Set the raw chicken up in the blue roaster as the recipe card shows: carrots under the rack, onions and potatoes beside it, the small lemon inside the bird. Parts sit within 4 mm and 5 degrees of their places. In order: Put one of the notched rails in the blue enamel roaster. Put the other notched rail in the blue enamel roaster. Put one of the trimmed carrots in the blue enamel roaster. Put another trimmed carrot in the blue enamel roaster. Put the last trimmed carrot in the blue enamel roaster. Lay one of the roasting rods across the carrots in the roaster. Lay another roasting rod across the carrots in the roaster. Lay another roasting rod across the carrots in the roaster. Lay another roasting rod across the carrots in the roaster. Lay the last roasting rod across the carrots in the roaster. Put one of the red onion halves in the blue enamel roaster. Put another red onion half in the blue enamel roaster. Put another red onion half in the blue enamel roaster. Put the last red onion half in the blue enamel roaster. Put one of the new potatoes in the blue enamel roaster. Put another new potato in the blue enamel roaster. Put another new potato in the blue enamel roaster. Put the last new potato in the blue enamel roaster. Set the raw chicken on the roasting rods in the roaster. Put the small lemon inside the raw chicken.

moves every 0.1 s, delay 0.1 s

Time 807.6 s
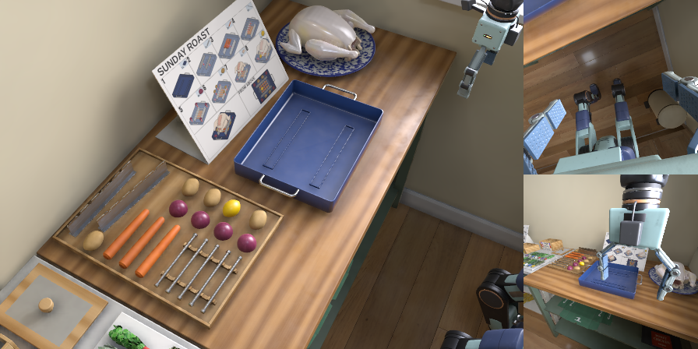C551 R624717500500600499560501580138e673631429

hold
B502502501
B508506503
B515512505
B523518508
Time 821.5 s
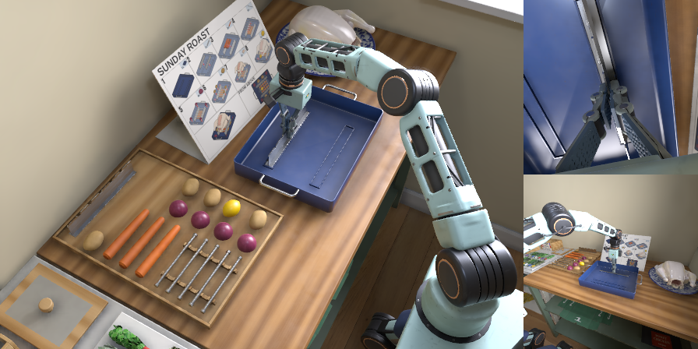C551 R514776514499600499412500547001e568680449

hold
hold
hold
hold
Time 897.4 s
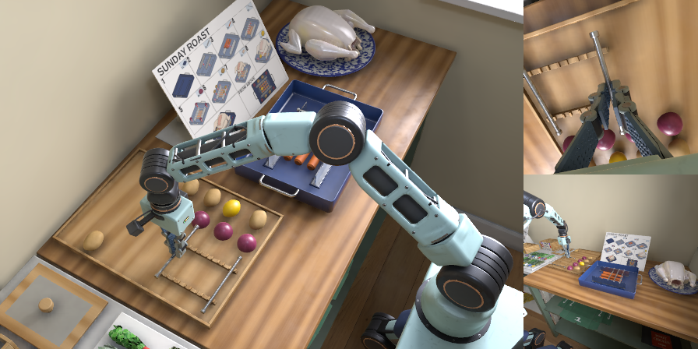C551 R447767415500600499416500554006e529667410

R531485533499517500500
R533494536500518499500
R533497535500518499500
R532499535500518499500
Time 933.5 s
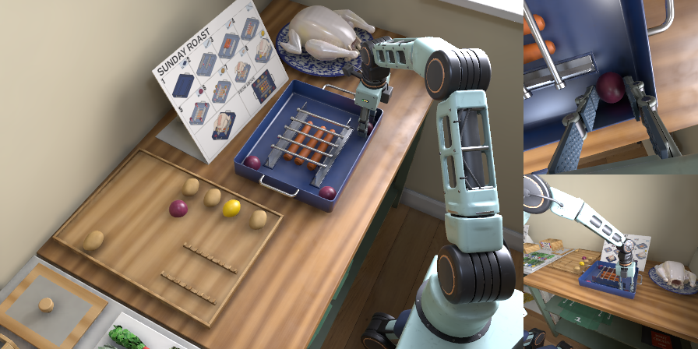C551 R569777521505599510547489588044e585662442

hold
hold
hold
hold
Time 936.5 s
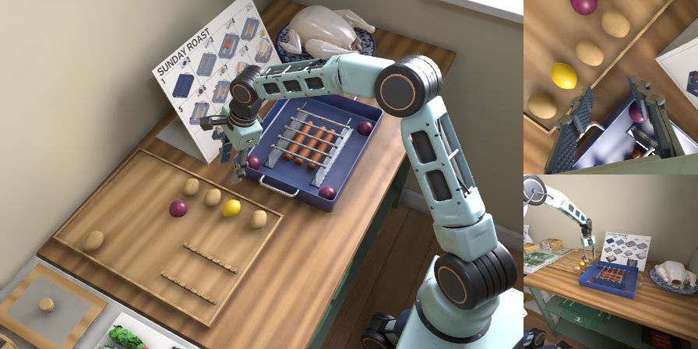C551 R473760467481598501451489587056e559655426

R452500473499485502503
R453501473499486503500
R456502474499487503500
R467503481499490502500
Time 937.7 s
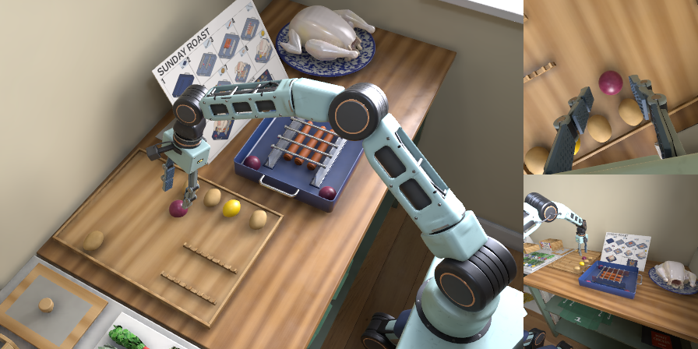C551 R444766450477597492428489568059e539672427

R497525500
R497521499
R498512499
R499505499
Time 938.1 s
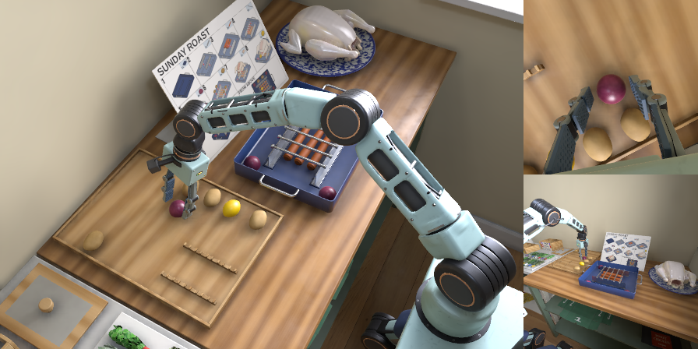C551 R443774450477597492428489568059e537675428

R500501500
hold
R501500501500500500480
hold
R500500500
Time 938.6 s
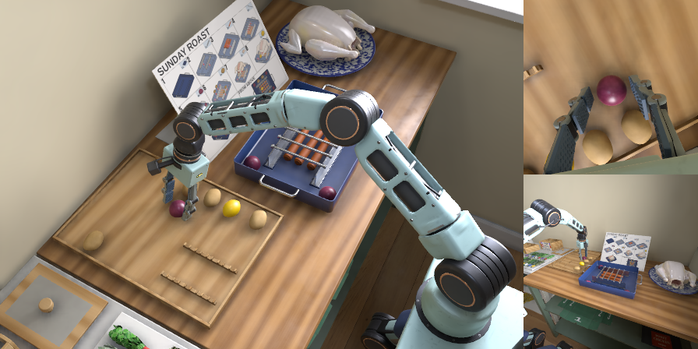C551 R443775450477597492428489568057e537676428

hold
hold
hold
hold
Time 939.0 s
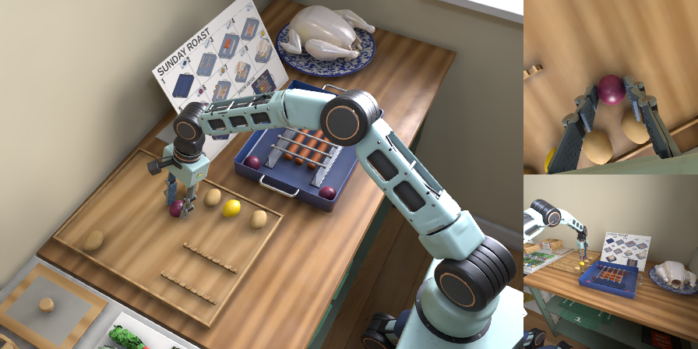C551 R443775450477597492428489568042e537676428

R500500500500500500496
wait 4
R500492500
R501482501
R506469508500503500500
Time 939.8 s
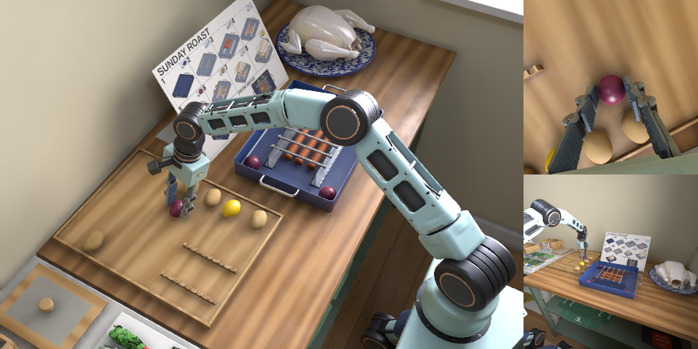C551 R443774450477597492428489568042e537675428

R513463517500507500500
R522470528500511500500
R529482537500514500500
R533491542499515500500
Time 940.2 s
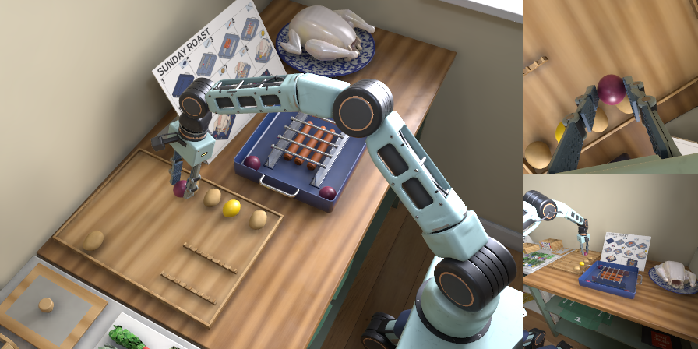C551 R448760457477597495435488575042e543668427

R534496544499516500500e521495512
R533499544500517500500e519497511
R533500543501517499500
R534500543501517499500
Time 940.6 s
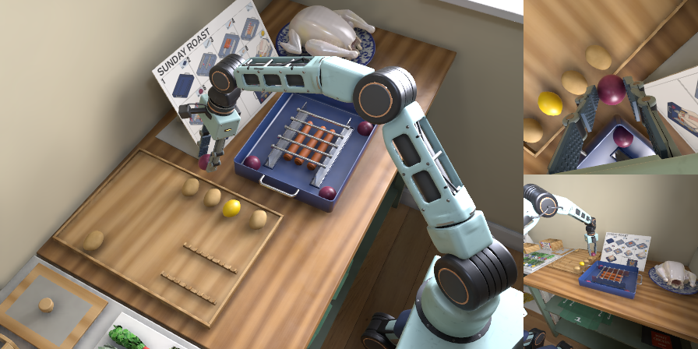C551 R465758478476597501458489590042e554665432

R534500544500516500500
R534500544500516500500
R533500543500517500500
R534500544501517500500
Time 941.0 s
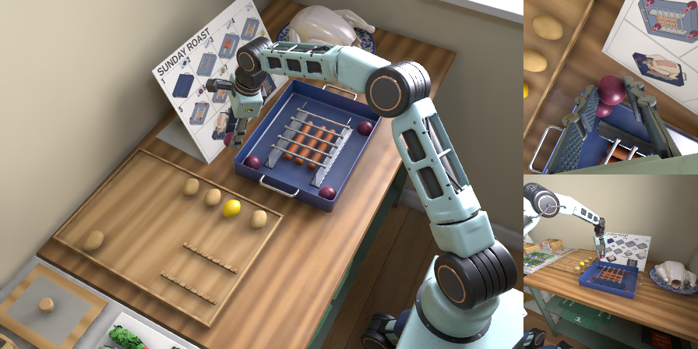C551 R480758497477597507482489598042e559666436

R534500544501516500500
R534500543500516500500
R534500543500517499500
R533500543501517499500
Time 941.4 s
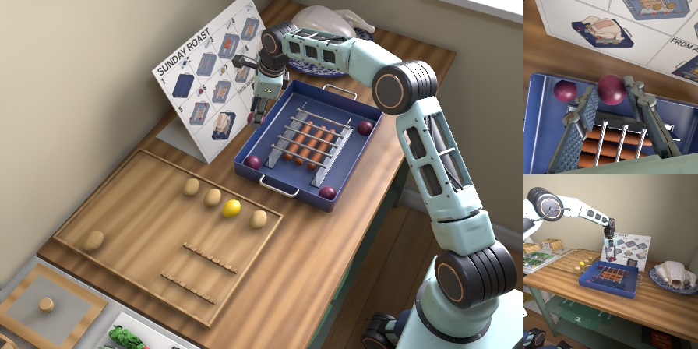C551 R495758517480597512507489599042e562671442

R533500543501517500500
R534502543501516500500
R534505543501516500500
R530513540501515500500
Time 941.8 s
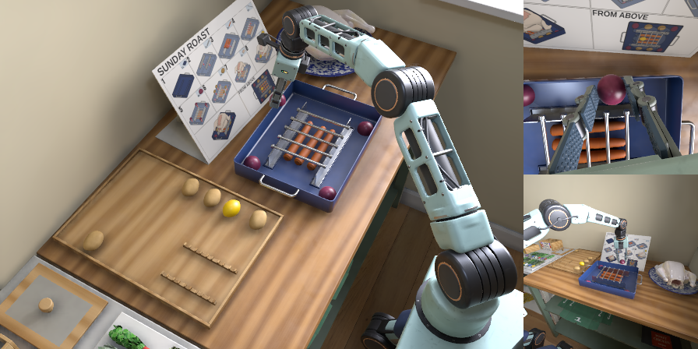C551 R510758536484597517532489594042e564682448

R526521535501513500500
R515524522501508500500
R506521509
R500511502
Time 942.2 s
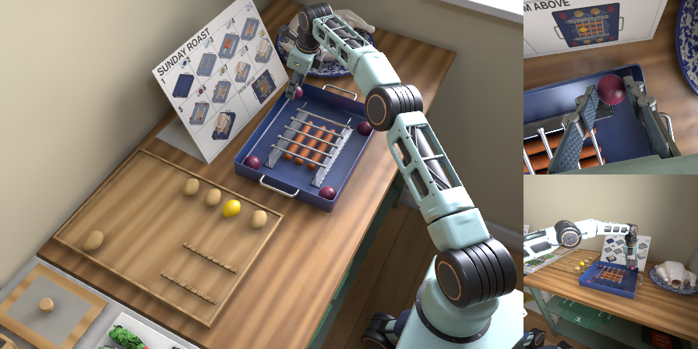C551 R519766548486597519546489588042e564695453

R500503500500500500500
hold
hold
R499506500
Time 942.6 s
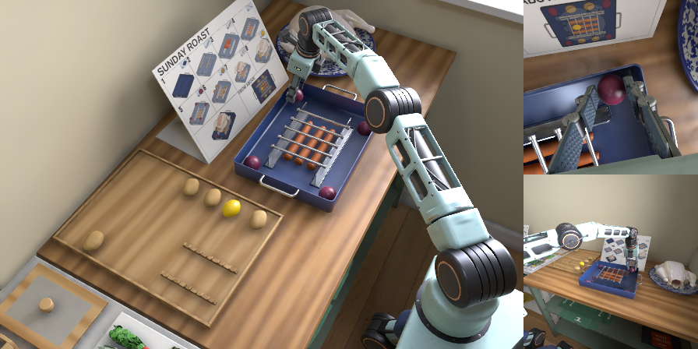C551 R520769548487597520547489588042e564696454

R500513500
R500516500500500499500
R500514500
R499511499
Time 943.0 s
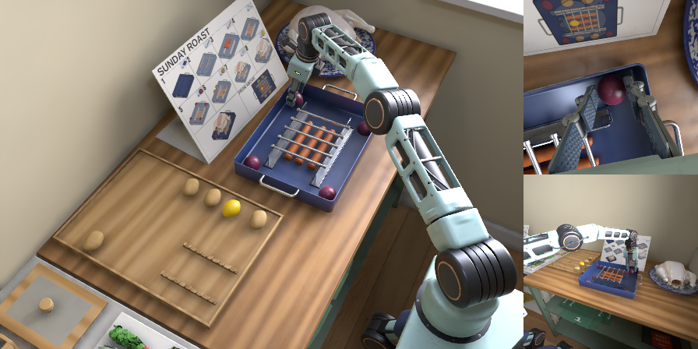C551 R520774548487597520547488588042e563698454

R500508500
hold
R500501500500500500510
R500500500500500500507
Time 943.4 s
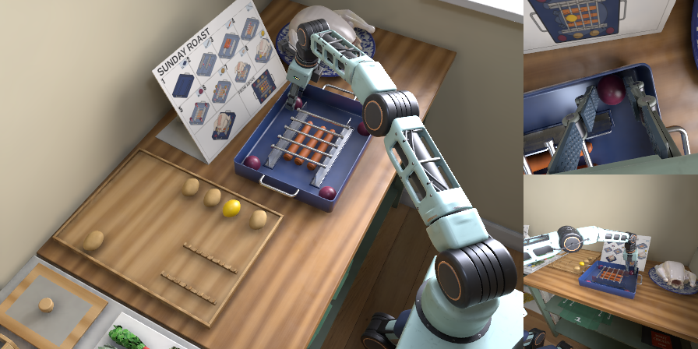C551 R520777548487597520547488588042e563699454

hold
hold
hold
hold
R500486499
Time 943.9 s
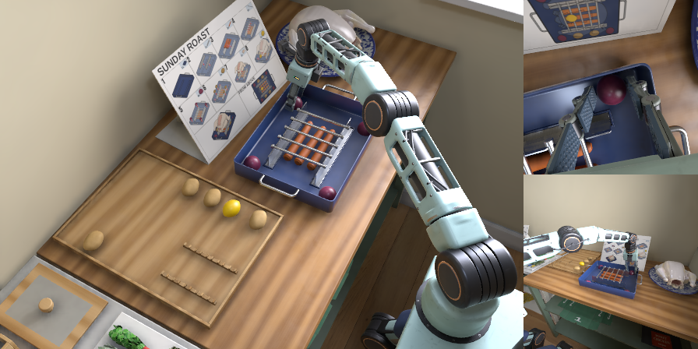C551 R520777548487597520547488588049e563699454

R499472496500500500503
R495466482499500499500
R491470465498500498500
R488478454498500498500e505442476
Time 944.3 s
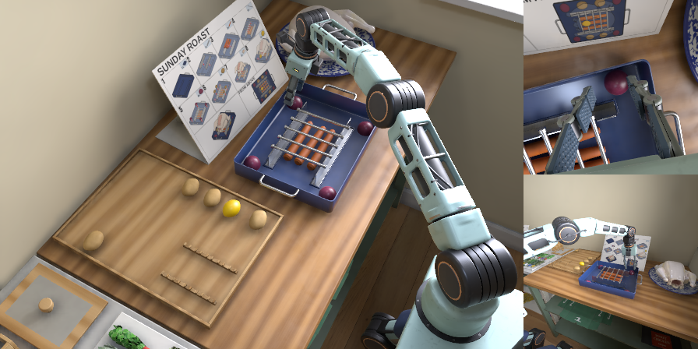C551 R518766543488598519547489588052e564690452

R488488448498500497503e503450474
R488496446497500497500
R487499445497500497500
R487500446497500497500
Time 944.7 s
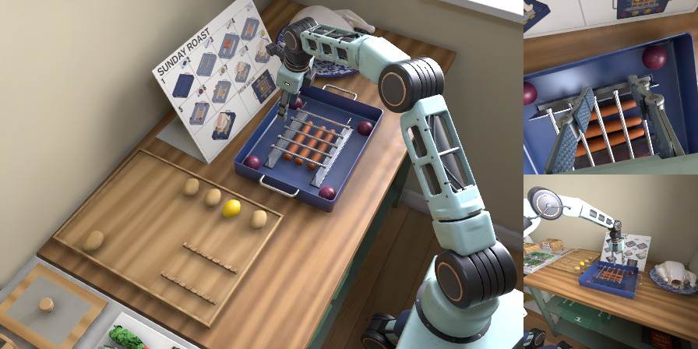C551 R512761520492598517546489588055e565667440

R487501446496500497504
R486501447496501497500
R486500446497501496500
R486500446497500496500
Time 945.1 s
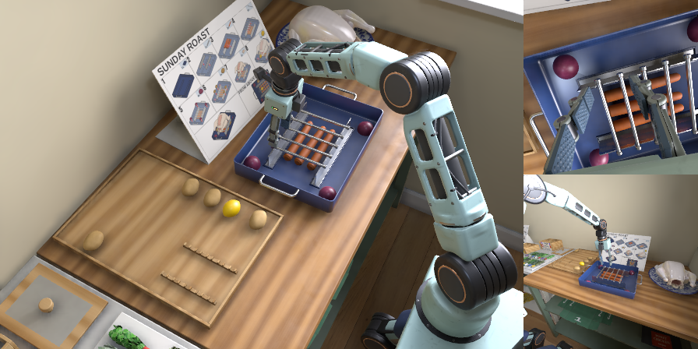C551 R506761493498599513547490588059e561653425

R487500446497500497504
R487500447497500497500
R487500448497500497500
R486501447496500497500
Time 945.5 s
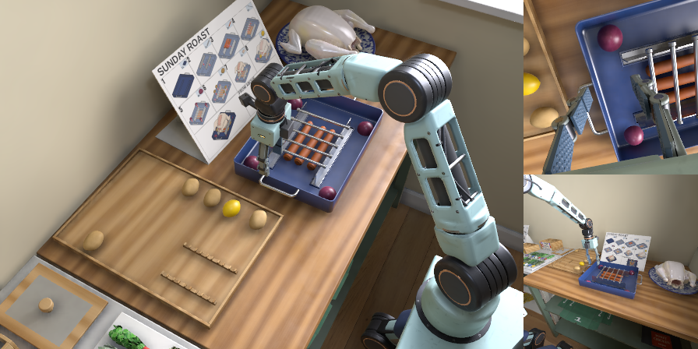C551 R500761472502599510546490588063e558648417

R487500447497500497504
R487500447497500497500
R487501449497500497500
R490503462497500497500
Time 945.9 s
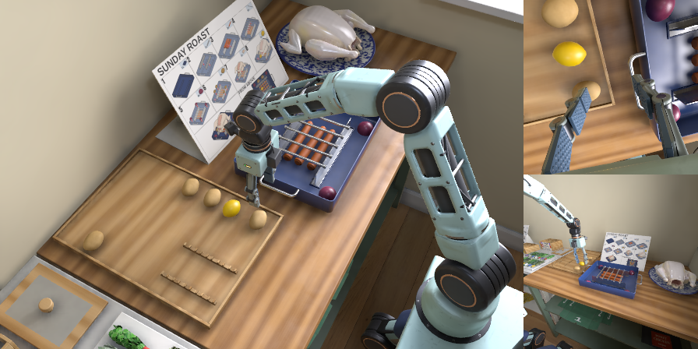C551 R495761449506600506546492588067e555645408

R494504475
R497503488
hold
hold
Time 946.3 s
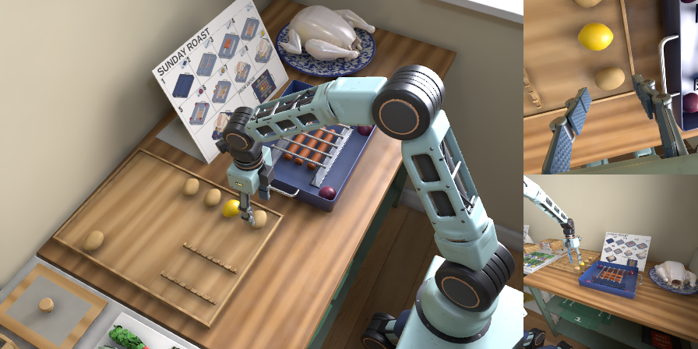C551 R492762439508600505546492589067e553644404

hold
R500509501
R501519501e495507509
R501525501
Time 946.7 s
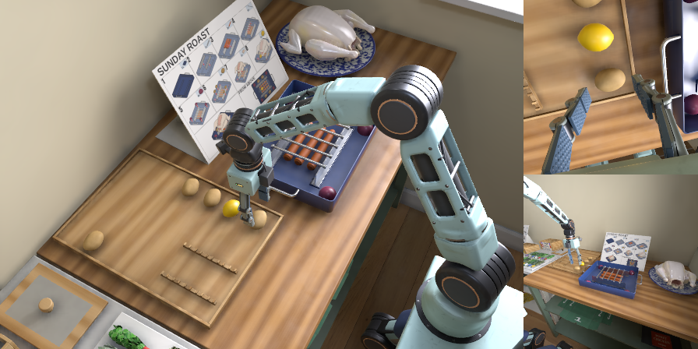C551 R492766439508600504546493589067e552646406

R501525502
R501520500
R501512500
R501505500
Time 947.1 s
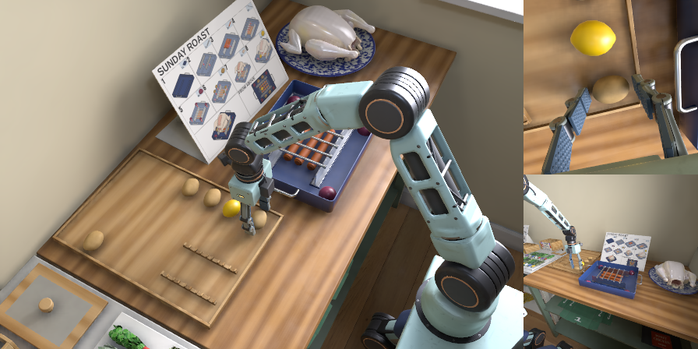C551 R493774440508600504546493589067e549648408

hold
R500500500
R500500501500500500483
hold
R500500500
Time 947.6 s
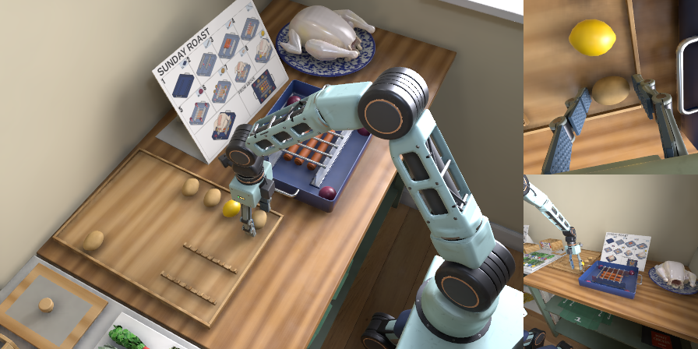C551 R493775440508600504546493589065e548649409

hold
hold
hold
R500500500500500500495
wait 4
R500493500
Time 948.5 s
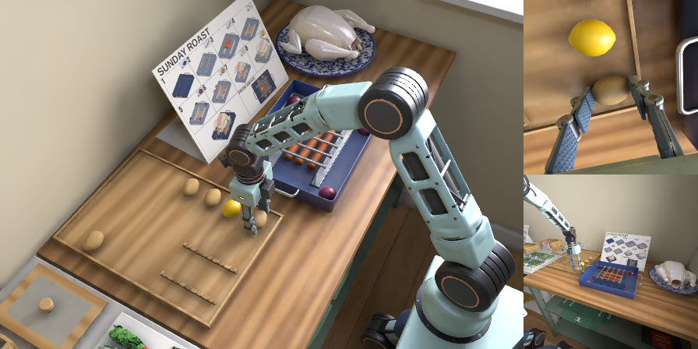C551 R493775440508600504546493589054e548649409

R501483501
R506471505
R513465510
R525469518
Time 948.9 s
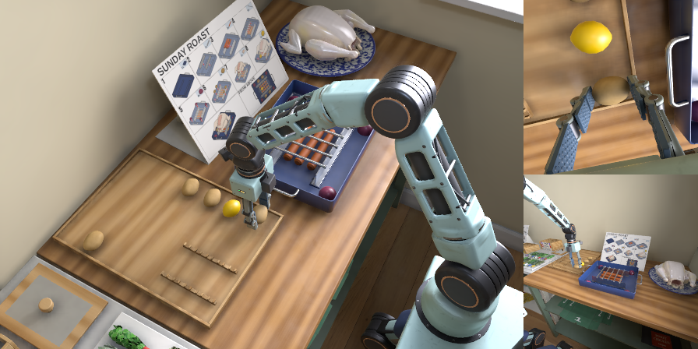C551 R494768441508600504546492589054e552646407

R535479526
R540489530
R542496532500501499500
R541499532
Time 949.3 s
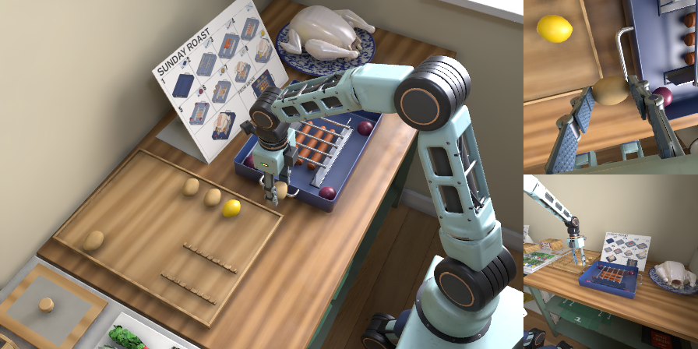C551 R510758453508600504546493589054e564640406

R541500531
R541500531
R541500532
R541502531
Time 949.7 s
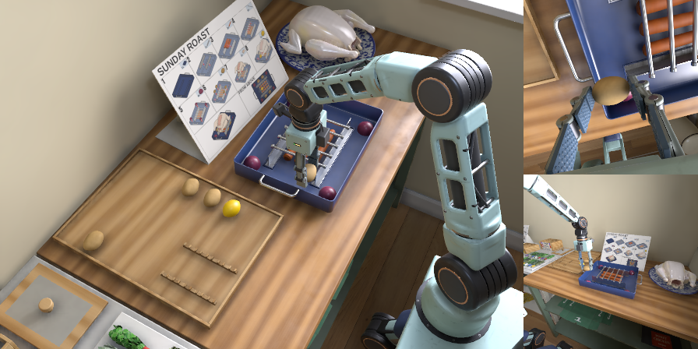C551 R528758467508600504547493588054e571639409

R541506531
R537514529
R531521524
R519523514
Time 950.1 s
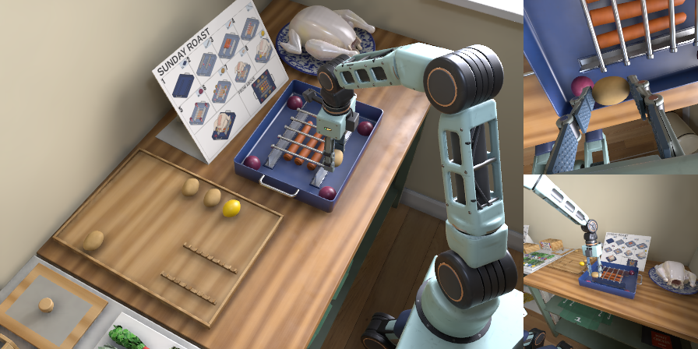C551 R545763480508600504547493588054e575642416

R506519505e501507511
R500511500e500504506
Re500500501
hold
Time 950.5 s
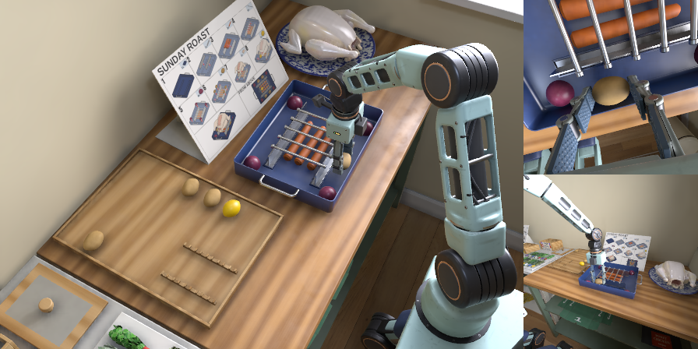C551 R548769482508600504547493588054e576644419

hold
R500506500
R500513501
R499516501
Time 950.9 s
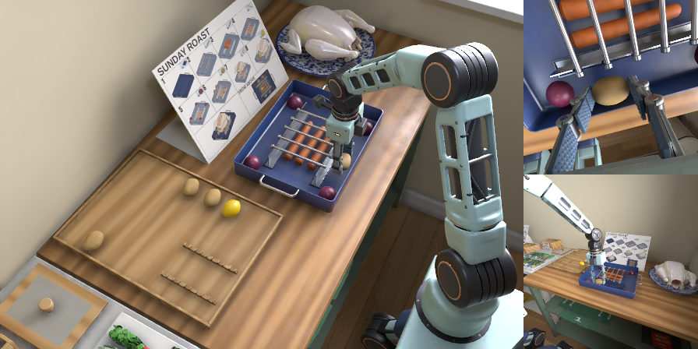C551 R548771482508600504547492588054e575645421

R499514500
R500511499
R500507500
R500503500
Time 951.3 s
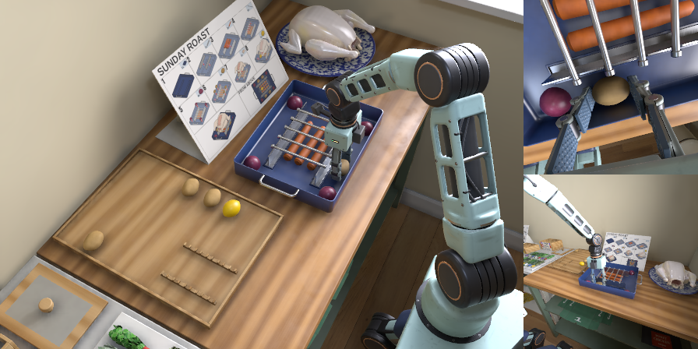C551 R548777482508600504547492588054e574647423

R500501500500501500510
R500500500500501500507
hold
hold
